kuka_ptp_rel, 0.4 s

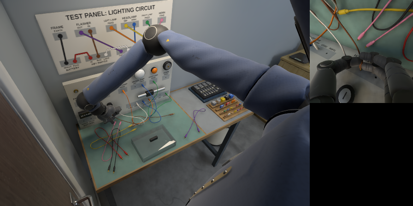R joints 94 -2 -133 77 -72 -14 86, 894 -48 55, 37 -44 -81, 16 90 -42, 0, tips 0 -11 159, 15 4 161, -15 11 160. Torso joints 867. Base. Camera 110 247 912, 57 -47 -68, -62 -79 3

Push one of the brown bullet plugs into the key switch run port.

PTP_REL {A1 0.45, A2 -1.21, A3 -0.71, A4 1.88, A5 -1.45, A6 -4.44, A7 5.02}
